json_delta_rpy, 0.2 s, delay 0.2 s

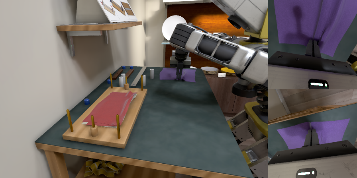R 297 -427 13, 0 0 -100, -100 0 0, 2. L 302 -227 15, 1 -21 -98, -100 0 -1, 3. Base. Camera 335 738 342, 23 -89 -39, -97 -23 -3

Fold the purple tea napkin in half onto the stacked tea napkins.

{"right": {"position": {"x": 0.0, "y": -0.1, "z": 3.0}, "grip": 0.00}, "left": {"position": {"x": -0.1, "y": 0.2, "z": 2.7}, "rotation": {"roll": -0.1, "pitch": 0.4, "yaw": 0.0}, "grip": 0.06}}
